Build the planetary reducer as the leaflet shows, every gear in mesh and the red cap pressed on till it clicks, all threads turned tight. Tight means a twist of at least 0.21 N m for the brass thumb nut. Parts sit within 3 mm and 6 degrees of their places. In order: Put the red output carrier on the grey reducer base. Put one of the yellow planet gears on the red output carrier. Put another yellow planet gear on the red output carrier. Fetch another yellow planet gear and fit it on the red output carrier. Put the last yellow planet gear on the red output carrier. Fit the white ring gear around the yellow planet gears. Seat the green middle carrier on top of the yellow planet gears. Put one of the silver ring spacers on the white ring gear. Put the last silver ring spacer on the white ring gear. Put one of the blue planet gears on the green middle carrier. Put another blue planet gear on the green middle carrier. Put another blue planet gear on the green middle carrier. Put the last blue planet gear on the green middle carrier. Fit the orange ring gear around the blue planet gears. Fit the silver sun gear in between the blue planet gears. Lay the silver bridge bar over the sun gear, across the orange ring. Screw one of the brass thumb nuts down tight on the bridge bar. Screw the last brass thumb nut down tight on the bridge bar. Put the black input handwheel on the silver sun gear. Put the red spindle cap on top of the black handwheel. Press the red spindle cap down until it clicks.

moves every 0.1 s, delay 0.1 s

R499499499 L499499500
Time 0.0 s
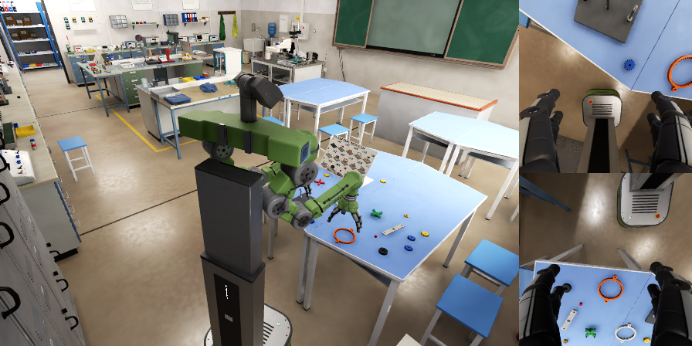C531 R607739523500600500414500551126t518426647i518574647m482574647r482426647e542701490 L559747607500600500586500449126t518574647i518426647m482426647r482574647e495700565

R506496494497499496500
R517492486491498490500
R529484478485496484500
R538474471480495478500
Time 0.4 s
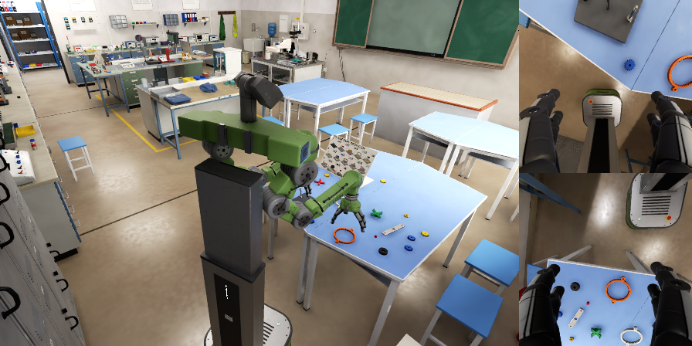C531 R613737519509599492413512548126t518426647i518574647m482574647r482426647e542701490 L559747607500600500586500449126t518574647i518426647m482426647r482574647e495700565

R541464468477495476500
R539457469476496476500
R535450472476496476500 L498499499
R530446475476496477500
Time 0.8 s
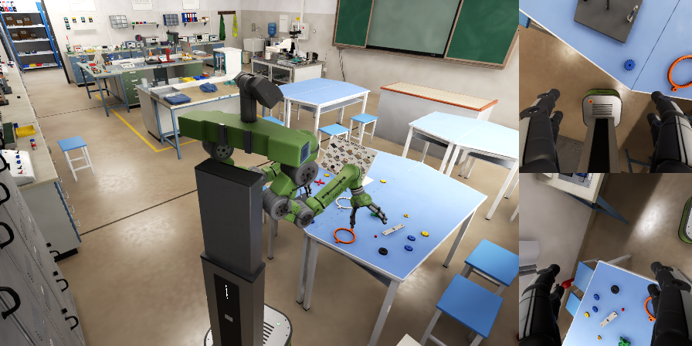C531 R631722505541584464421552532126t518426647i518574647m482574647r482426647e544701491 L559747607500600500586500449126t518574647i518426647m482426647r482574647e495700565

R524441479476497477500
R519438482477498478500
R514435485477499479500
R509434488477500480500
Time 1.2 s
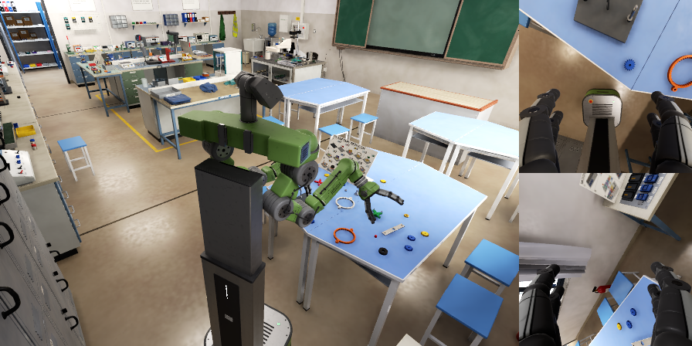C531 R642697496564552443441580507126t518426647i518574647m482574647r482426647e545701493 L559747607500600500586500449126t518574647i518426647m482426647r482574647e495700565

R503432491477500481500
R498432494477501482500e502498502
R493432497477502482500e501497502
R488432500478502482500e501498502
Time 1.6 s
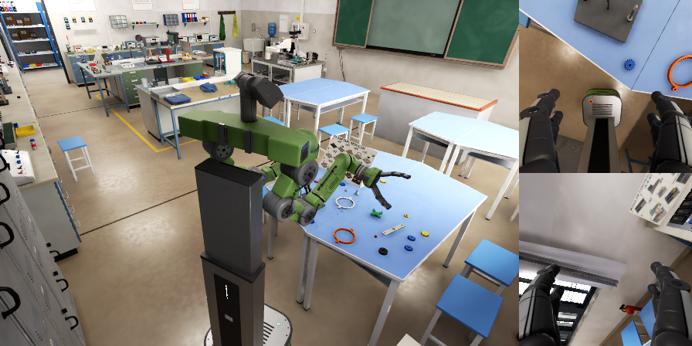C531 R644668493572514432463591479126t518426647i518574647m482574647r482426647e546700494 L559747607500600500586500449126t518574647i518426647m482426647r482574647e495700565

R483433503478503483500e502500503
R479435506477504484500e502500503
R475437509477505484500e502499503
R471438512477506484500e502499503
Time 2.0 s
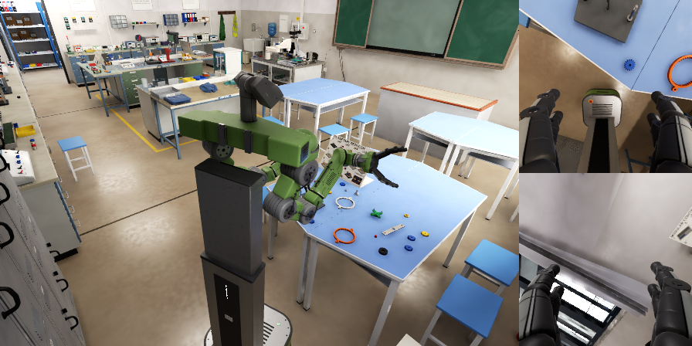C531 R637639494568475431482586452126t518426647i518574647m482574647r482426647e547699496 L559747607500600500586500449126t518574647i518426647m482426647r482574647e495700565

R467440514478507485500e502498503
R464443517478508486500e500498504
R461446519477509486500e500499503
R459449522477510486500e500499503
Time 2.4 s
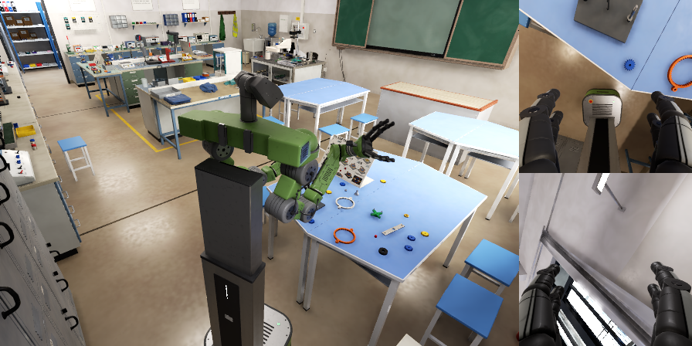C531 R623614501553443438491570429126t518426647i518574647m482574647r482426647e547698497 L559747607500600500586500449126t518574647i518426647m482426647r482574647e495700565

R457452525477511487500e500499504
R455456528477513487500e500498503
R454460531477514488500e500498503
R452462534477516488500e499497503
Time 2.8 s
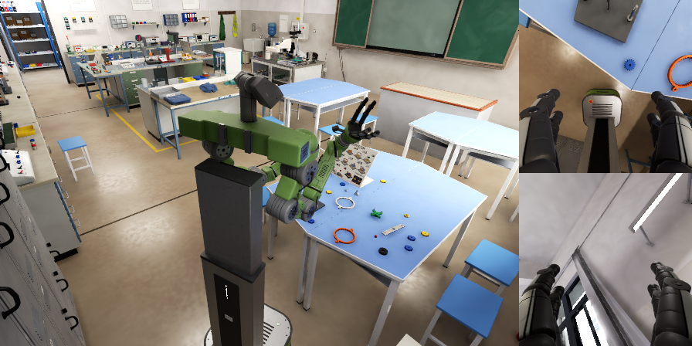C531 R605594513531417453488545412126t518426647i518574647m482574647r482426647e547698498 L559747607500600500586500449126t518574647i518426647m482426647r482574647e495700565

R452466536477518489500e499497503
R453469539476521490500e499497502
R460476536479520491500e500500504
R470484528483516493500e502501504
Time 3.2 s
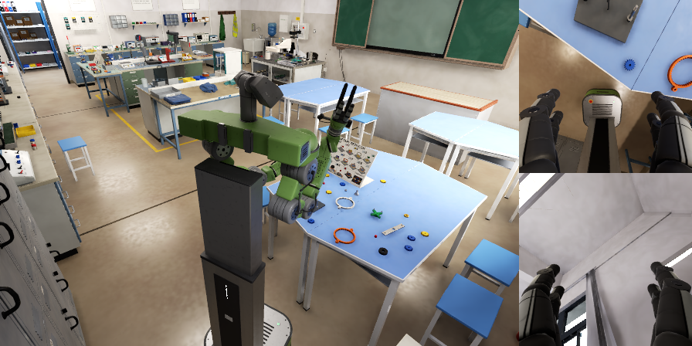C531 R586580529510403477467519407126t518426647i518574647m482574647r482426647e547696500 L559747607500600500586500449126t518574647i518426647m482426647r482574647e495699565

R482491517489510496500e502502502
R491496507495505498500
hold
hold
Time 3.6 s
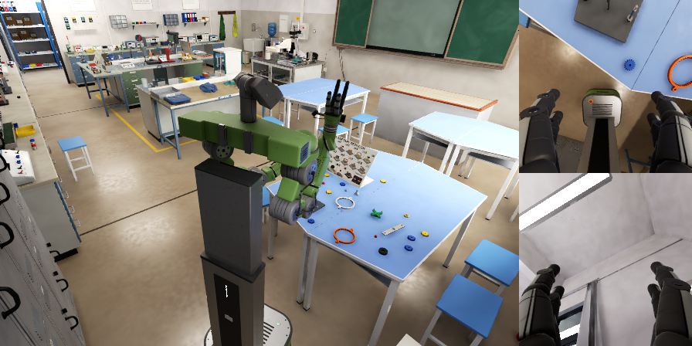C531 R579577536503401488456509410126t518426647i518574647m482574647r482426647e547697501 L559747607500600500586500449126t518574647i518426647m482426647r482574647e495700565

hold
hold
R498499499
R497498498
R496498498
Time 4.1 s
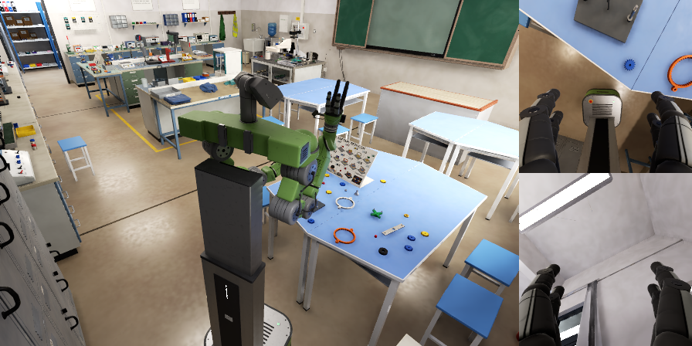C531 R579577536503401488457509410126t518426647i518574647m482574647r482426647e547697501 L559747607500600500586500449126t518574647i518426647m482426647r482574647e495700565

hold
hold
hold
B501501498
B504505493
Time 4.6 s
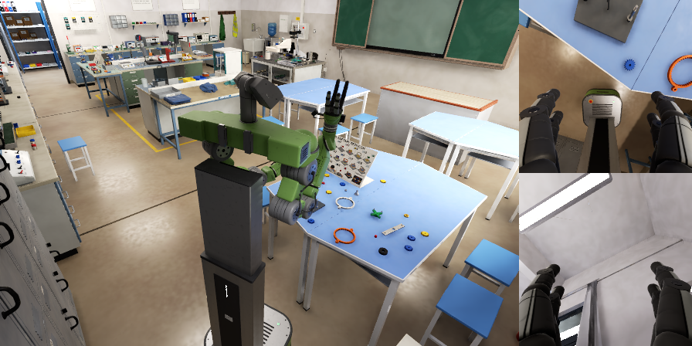C531 R579577535503401488457509410126t518426647i518574647m482574647r482426647e547697501 L559747607500600500586500449126t518574647i518426647m482426647r482574647e495700565

B508512485
B513519475
B518525466
B523531458
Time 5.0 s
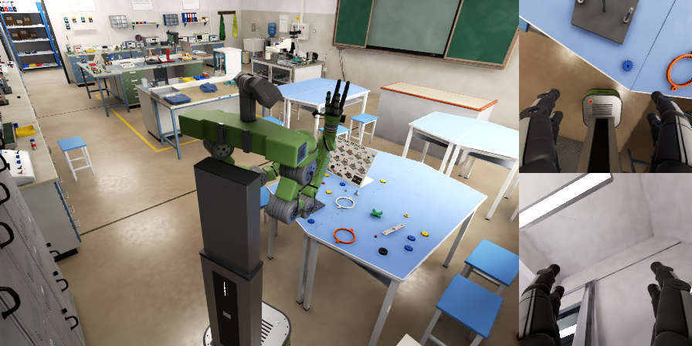C531 R579577535503401488453509412126t518426647i518574647m482574647r482426647e545696503 L561747608500600500584500446126t518574647i518426647m482426647r482574647e496700570

B527536451
B531541444
B535545437
B538549432
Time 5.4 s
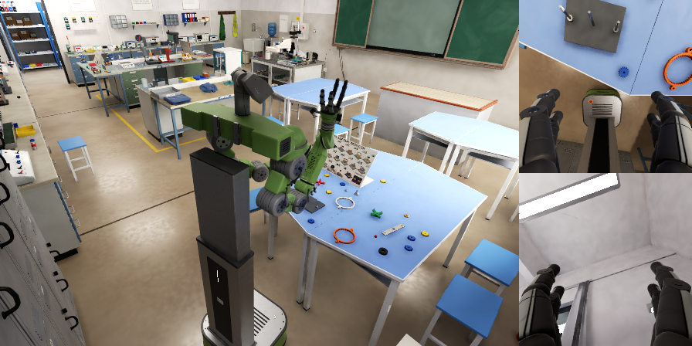C531 R576577540501401488441509420126t518426647i518574647m482574647r482426647e539696512 L569747614500600500576500435126t518574647i518426647m482426647r482574647e499700585

B541552427
R499500502 B543555424
L499500501 B545557421
B545557421
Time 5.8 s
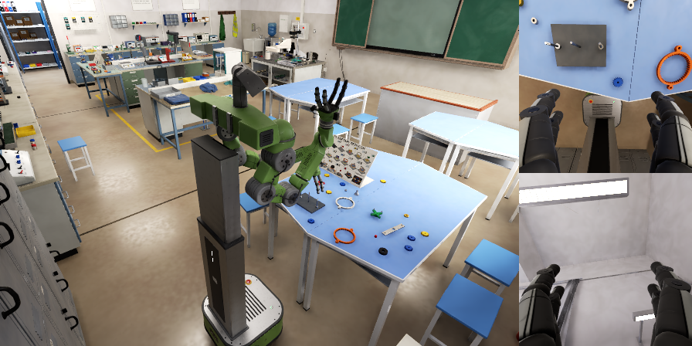C531 R574577546498401488426509434126t518426647i518574647m482574647r482426647e532697526 L583747619500600500560500420126t518574647i518426647m482426647r482574647e509700606

B545557420
B545557420
B544556421
B543554425
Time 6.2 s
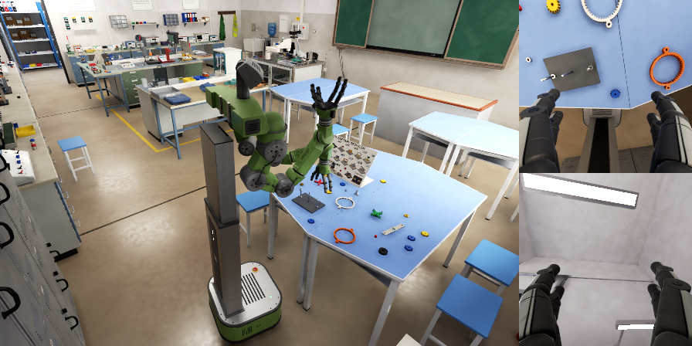C531 R574577554496401489412509453126t518426647i518574647m482574647r482426647e528697544 L599747623500600500540500408126t518574647i518426647m482426647r482574647e524700627

B540551429
B538548433
B534544438
B531540445
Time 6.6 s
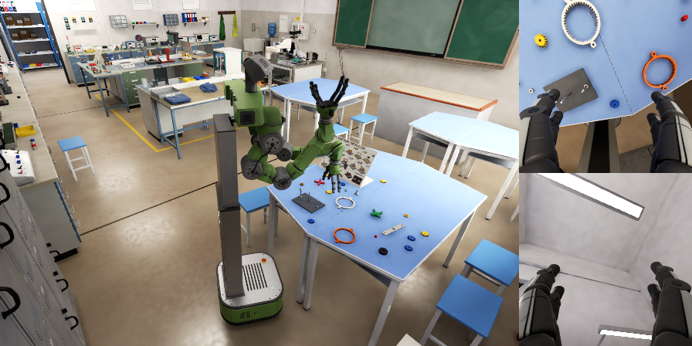C531 R575577561493401490404509473126t518426647i518574647m482574647r482426647e528697560 L615747623500600500520500402126t518574647i518426647m482426647r482574647e541700642

B526535452
B521530460
B517524468
B512517477
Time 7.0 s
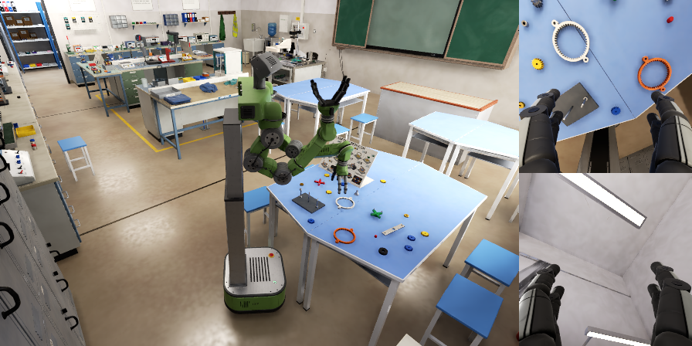C531 R577577565492401491401509487126t518426647i518574647m482574647r482426647e530697571 L625747620500600500505500400126t518574647i518426647m482426647r482574647e555700650

B507510486
hold
hold
hold
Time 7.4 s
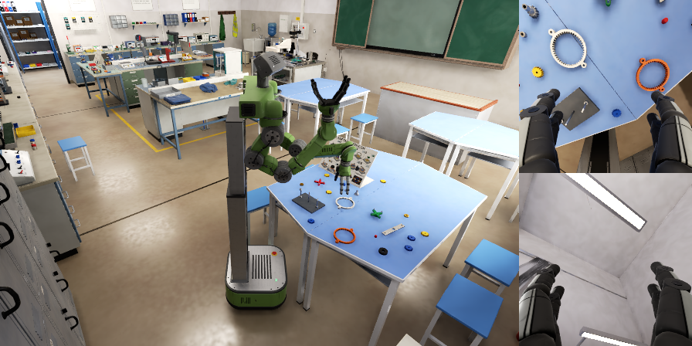C531 R577577566492401492401509492126t518426647i518574647m482574647r482426647e531697574 L628747619500600500501500400126t518574647i518426647m482426647r482574647e560700652

hold
hold
hold
hold
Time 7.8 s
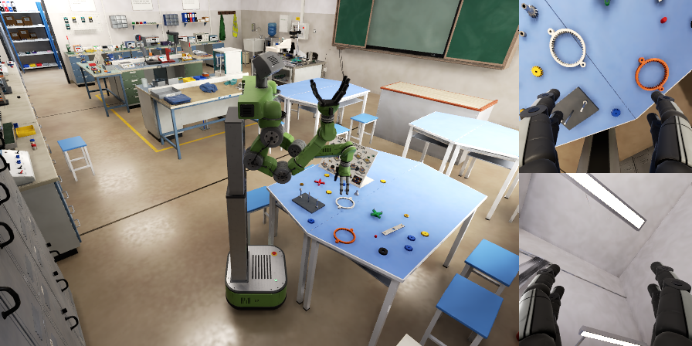C531 R577577564491401491401509491126t518426647i518574647m482574647r482426647e531697574 L627747618500600500501500400126t518574647i518426647m482426647r482574647e560700652

hold
hold
L498500502t500499500i500501500m500501500r500499500
L497504511500498500500t500494500i500506500m500506500r500494500
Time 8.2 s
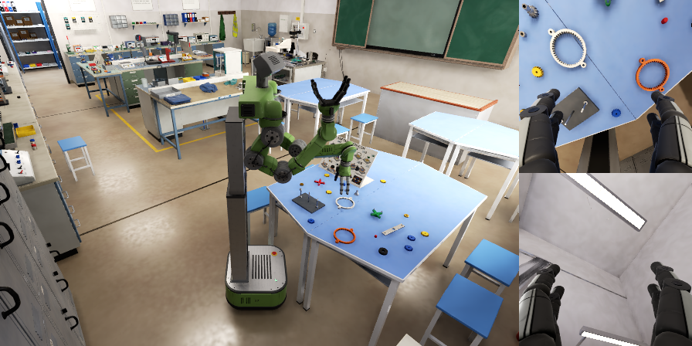C531 R577577565492401491401509491126t518426647i518574647m482574647r482426647e531697574 L628747619500600500501500400126t518574647i518426647m482426647r482574647e560700652

L497509522500495500500t500488500i500512500m500512500r500488500
L496514535500491500500t500489500i500511500m500511500r500488500
L495518544500488500500t500491500i500511500m500511500r500489500
L495520548500486500500t500494500i500511500m500511500r500489500
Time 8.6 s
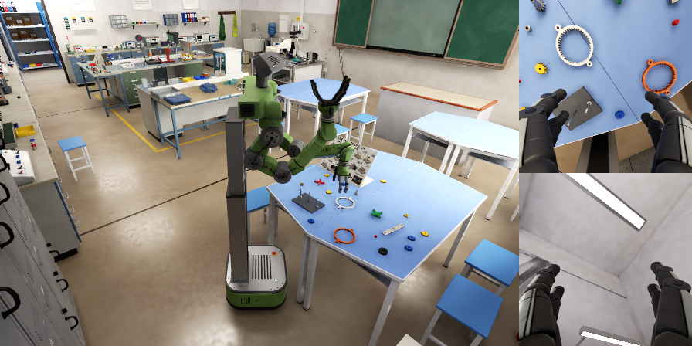C531 R577577565492401491401509491126t518426647i518574647m482574647r482426647e531697574 L627751627500600500508500400110t518563647i518437647m482437647r482563647e557703656

L494520548500484500500t500495500i500511500m500511500r500489500
L494520547500482500500t500495500i500511500m500511500r500489500
L494520547501481500500t500493500i500511500m500511500r500489500
L495520547501481500500t500492500i500511500m500511500r500489500
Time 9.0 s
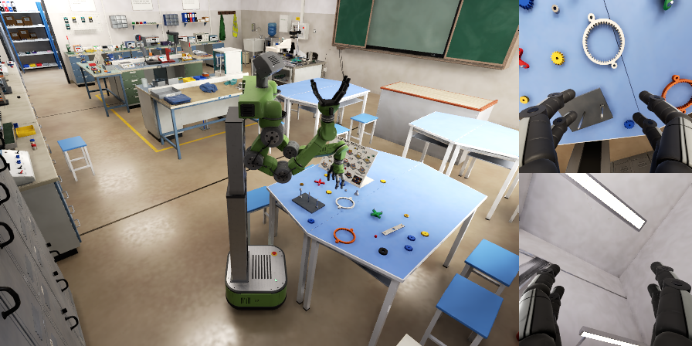C531 R577577565492401492401509491126t518426647i518574647m482574647r482426647e531697574 L625760647500600499530499405090t518555647i518450647m482450647r482550647e551709665

L495520547501480500500t500491500i500511500m500512500r500488500
L494521547500479500500t500491500i500512500m500512500r500488500
L494520547501479500500t500491500i500512500m500512500r500488500
L495520547501479499500t500492500i500512500m500512500r500488500
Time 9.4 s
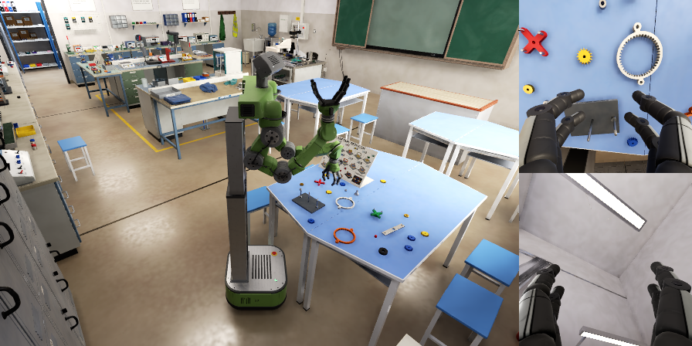C531 R577577565492401492401509491126t518426647i518574647m482574647r482426647e531697574 L623768667500600499557500418066t518545647i518463647m482464647r482536647e546713672

L495520547501480499500t500490500i500506500m500506500r500494500
L494519547501481500500t500488500i500506500m500506500r500494500
L495519547501481500500t500487500i500504500
L495520546501482500500t500496499i500508498m500508498r500492498
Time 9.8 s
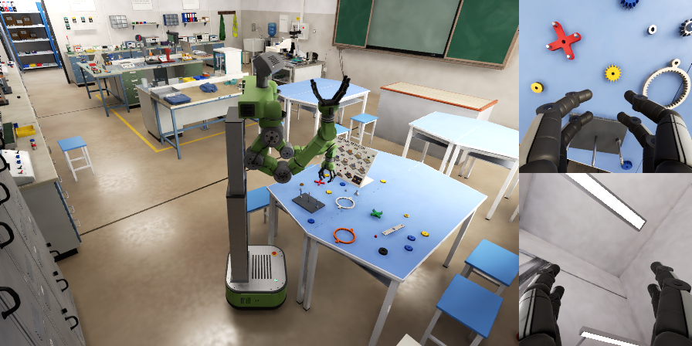C531 R577577565492401492401509491126t518426647i518574647m482574647r482426647e531697574 L621777687500600500578500438043t518532647i518474647m482474647r482526647e544716678

L494520546501483500500t500488496i500521493m500521493r500480493
L494519546500485499500t500497499i500502499m500502499r500498499
L495519545500487499500t500491498i500508498m500508498r500492498
L495515536501491500500t500503502i500489503m500489503r500511503
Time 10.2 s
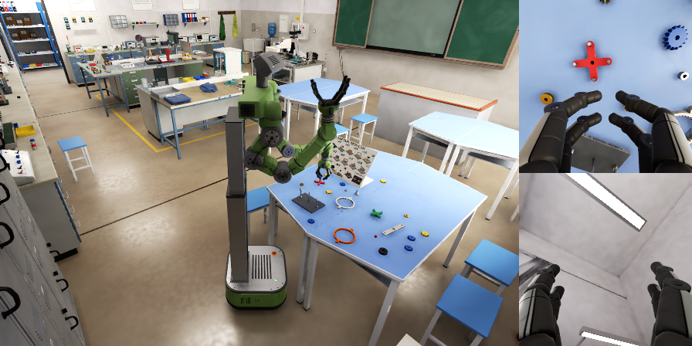C531 R577577565492401492401509491126t518426647i518574647m482574647r482426647e531697574 L619786706500600499591500460017t518520645i518488643m482488643r482512643e546716684

L496510525501495500500
L498504512501498499500
Li500496501m500496501r500504501
L499499500501500500500
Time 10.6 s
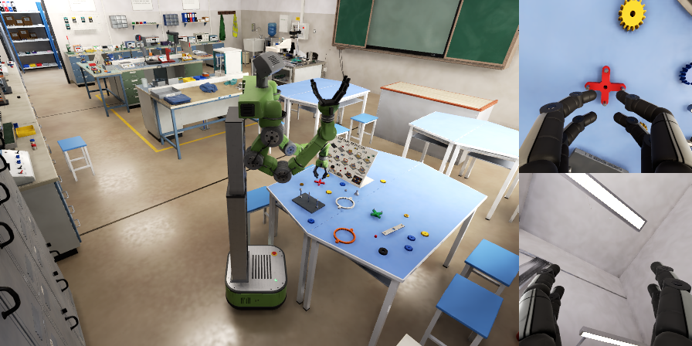C531 R577577566492401492401509491126t518426647i518574647m482574647r482426647e531697574 L618791718500600499595500468028t518523646i518478646m482479646r482522646e548715688

hold
hold
hold
hold
L498499499
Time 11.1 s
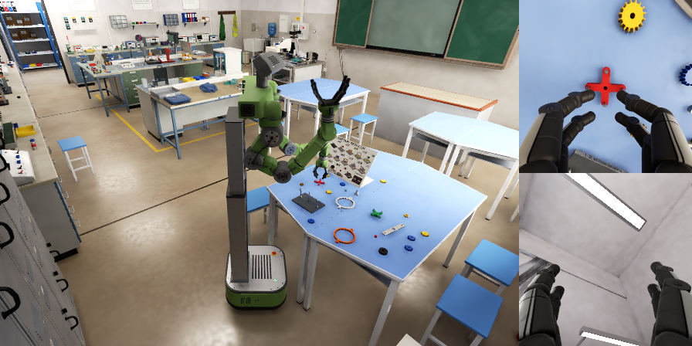C531 R577577565492401492401509491126t518426647i518574647m482574647r482426647e531697574 L618791718500600500595500468030t518523647i518477646m482477646r482523646e548715688

hold
hold
hold
hold
L500507502
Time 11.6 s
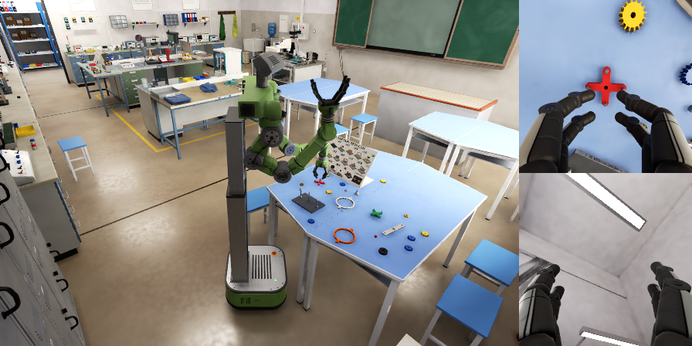C531 R577577565492401492401509491126t518426647i518574647m482574647r482426647e531697574 L618791718500600500595500468030t518523647i518477646m482477646r482523646e548716688

L501514504500501500500
L501517506
L502516505500501499500
L501515503
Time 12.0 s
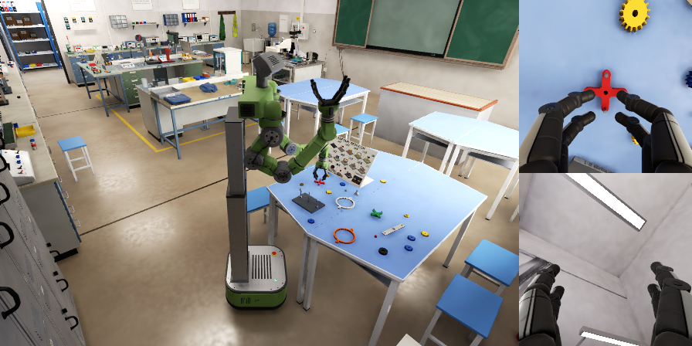C531 R577577565492401492401509491126t518426647i518574647m482574647r482426647e531697574 L618796720499600500595500467030t518523647i518477646m482477646r482523646e550715689

L499514500
L499514500
L499513499
L499509500
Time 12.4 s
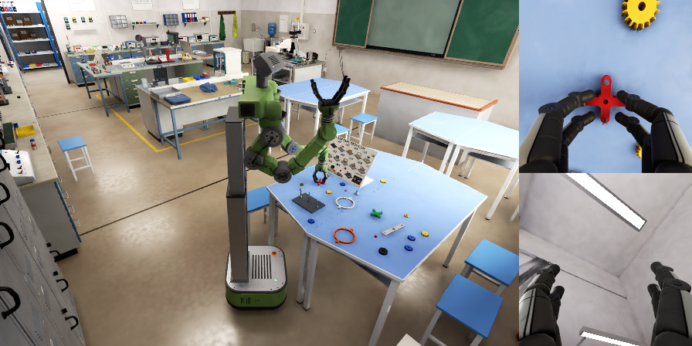C531 R577577565492401492401509491126t518426647i518574647m482574647r482426647e531697574 L619803720500600500594500467030t518523647i518477646m482477646r482523646e552714691

L499505499
hold
L499501499
hold
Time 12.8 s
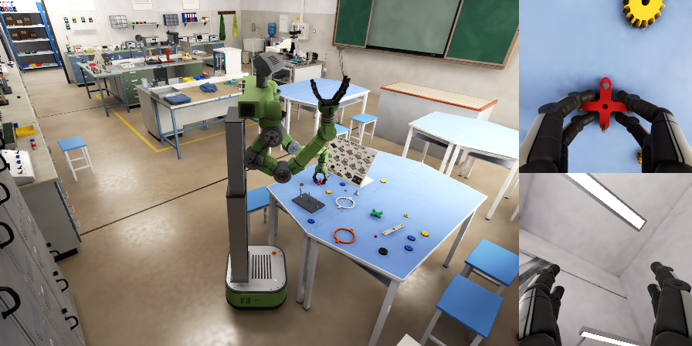C531 R577577565492401492401509491126t518426647i518574647m482574647r482426647e531697574 L619805721500600500594500467030t518523647i518477646m482477646r482523646e553714691

hold
Lt500495500i500505500m500505500r500495500
Lt500489500i500511500m500511500r500489500
Lt500489500i500511500m500511500r500489500
Lt500496498i500506498m500506498r500494498
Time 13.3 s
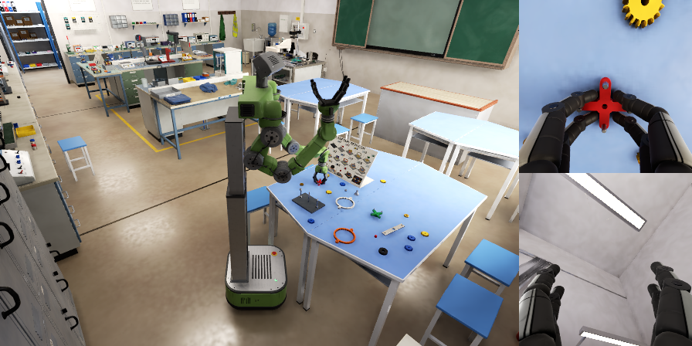C531 R577577565492401491401509491126t518426647i518574647m482574647r482426647e531697574 L619805721500600500594500467017t518516647i518483646m482483646r482517647e553714691

Lt500491496i500514494m500514494r500486494
Lt500485492i500522489m500522489r500478489
Lt500484493i500522490m500522490r500478490
hold
hold
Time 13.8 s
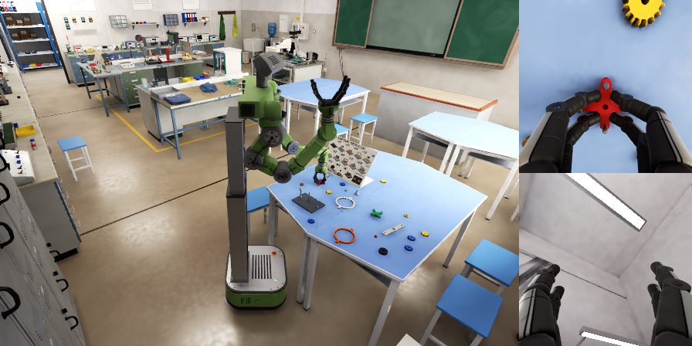C531 R577577565492401492401509491126t518426647i518574647m482574647r482426647e531697574 L619805720500600500594500467010t518513645i518487645m482487645r482513645e553714691

L498494500
L498488500
L499479498500501500500
L497475493500502500500
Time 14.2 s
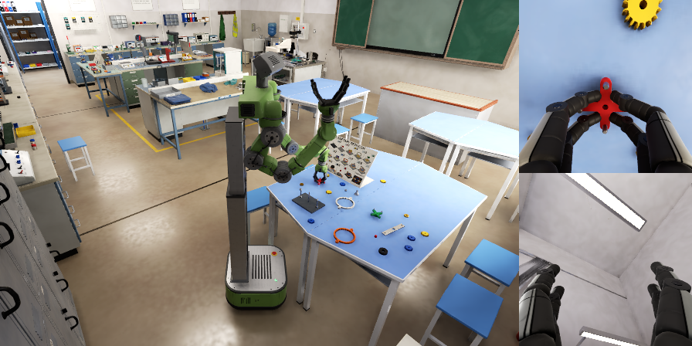C531 R577577565492401492401509491126t518426647i518574647m482574647r482426647e531697574 L619802720500600500594500467010t518513645i518487645m482487645r482513645e552715691

L491473482500505500500
L484474469500507501500
L480476460500508501500
L479478456500509500500
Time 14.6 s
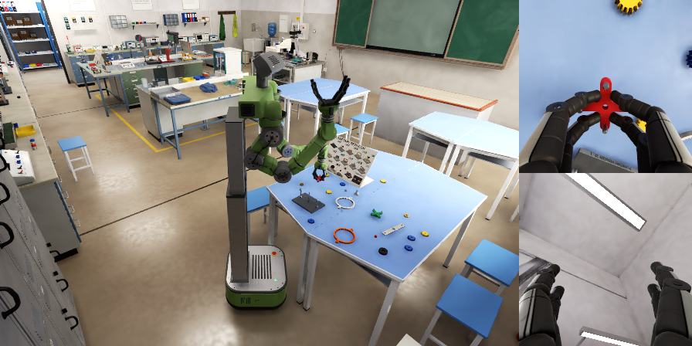C531 R577577566492401491401509491126t518426647i518574647m482574647r482426647e531697574 L614791711500600500592500460010t518513645i518487645m482487645r482513645e544717685

L478480455499510500500
L478481455499511501500
L479481455499512501500
L479481455499512501500
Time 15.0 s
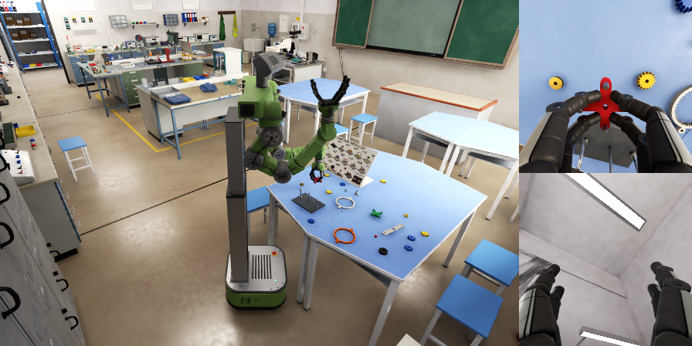C531 R577577565491401491401509491126t518426647i518574647m482574647r482426647e531697574 L605783693501600500585500447010t518513645i518487645m482487645r482513645e531720678

L478481455499512501500
L478481455499511501500
L478481454498511500500
L478484454498510500500
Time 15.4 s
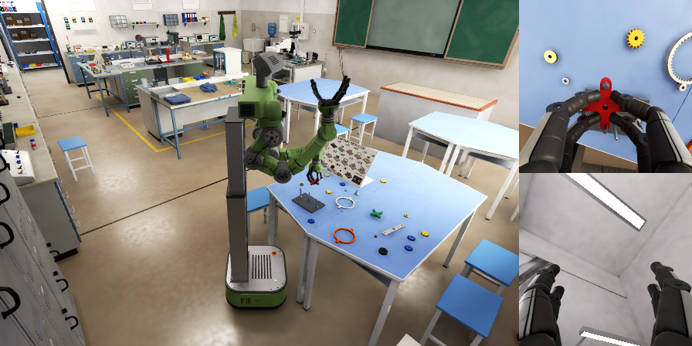C531 R577577565491401491401509491126t518426647i518574647m482574647r482426647e531697574 L597775674501600500575500433010t518513645i518487645m482487645r482513645e521719674

L478495455498509501500
L478506459498509501500
L484515471498507501500
L491518485499504501500
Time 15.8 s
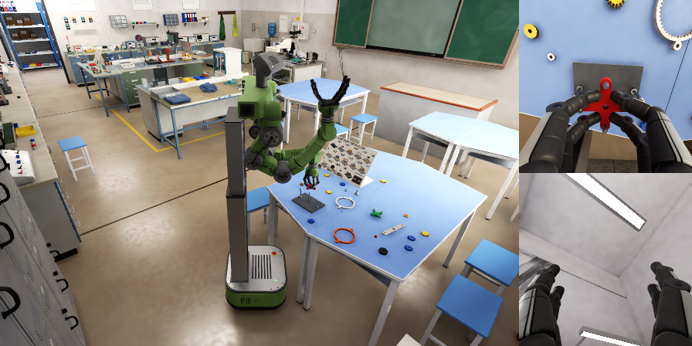C531 R577577565492401491401509491126t518426647i518574647m482574647r482426647e531697574 L588774656500600499565499424010t518513645i518487645m482487645r482513645e514719674

L496512494
hold
L499500500
hold
hold
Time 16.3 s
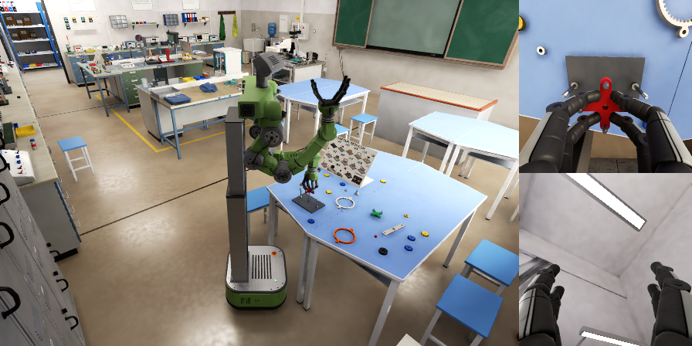C531 R577577565492401491401509491126t518426647i518574647m482574647r482426647e531697574 L587778654499600498563499423010t518513645i518487645m482487645r482513645e513720675

hold
L500502500
L501504501499500501500
L500506501
L499506500
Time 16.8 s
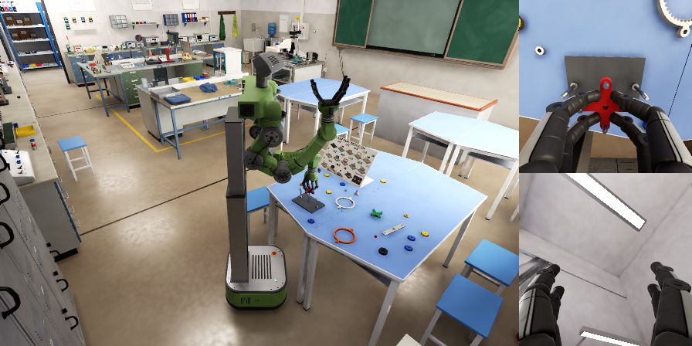C531 R577577565492401491401509491126t518426647i518574647m482574647r482426647e531697574 L587779654499600497563499423010t518513645i518487645m482487645r482513645e513720675

L499506500
L499505500
hold
hold
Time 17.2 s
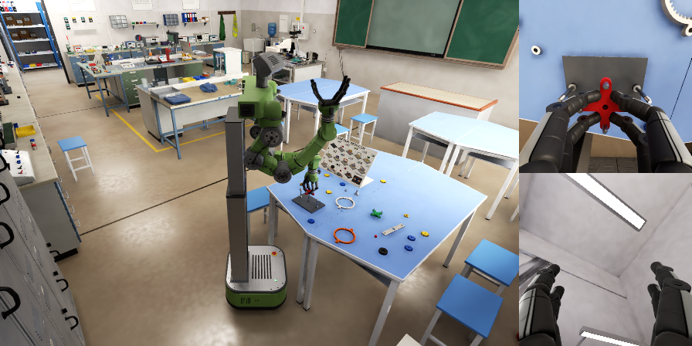C531 R577577565492401491401509491126t518426647i518574647m482574647r482426647e531697574 L587782654498600497563499423010t518513645i518487645m482487645r482513645e513721675

hold
L499510500
L499520500
L499525500
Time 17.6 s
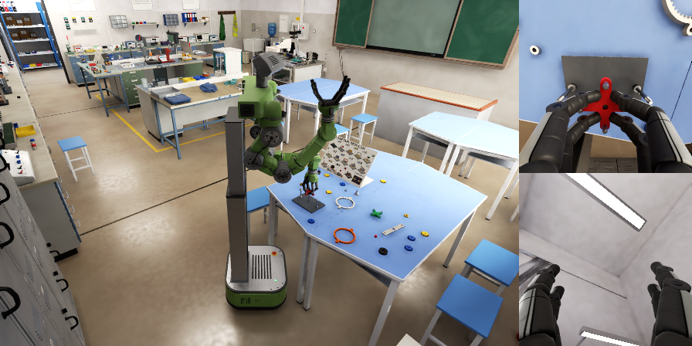C531 R577577565492401491401509491126t518426647i518574647m482574647r482426647e531697574 L587784654498600497563499423010t518513645i518487645m482487645r482513645e513721675

L499525500
L499525500
L499523500
L500517500
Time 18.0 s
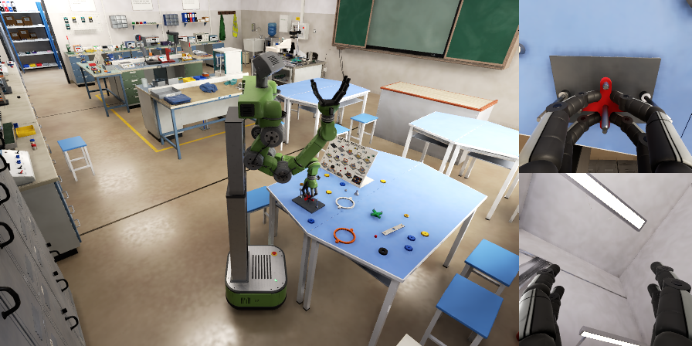C531 R577577565492401491401509491126t518426647i518574647m482574647r482426647e531697574 L587795654498600497563499423010t518513645i518487645m482487645r482513645e514722674

L499511500
L499508500
L499507500
L499504500
